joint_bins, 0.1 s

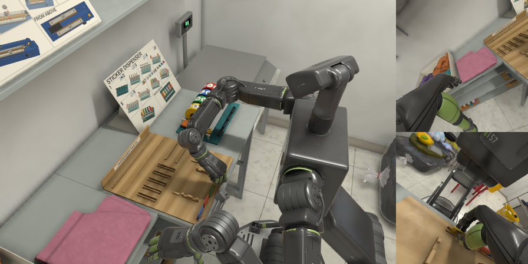R joints 85 10 -96 90 122 -88 -98, 320 23 822, 0 0 -100, -100 9 0, 8, tips 15 35 124, 23 58 126, 6 58 125, -10 40 66, -21 39 59. L joints 139 106 -98 125 -90 95 -161, 311 440 1020, -1 0 -100, -100 0 1, 96, tips 15 12 123, 21 -106 124, 4 -106 125, -13 -107 122, -28 -104 102. Torso joints 323. Base. Camera 147 783 1792, 23 -70 -68, -95 -31 0

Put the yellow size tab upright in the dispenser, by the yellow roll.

128 128 128 128 128 128 128 0 128 129 128 128 126 128 128 126 128 128 128 128 128 128 128 128 128 128 128 128 128 128 255 128 128 128 128 128 128 128 128 128 128 128 128 128 128 128 128 128 128 128
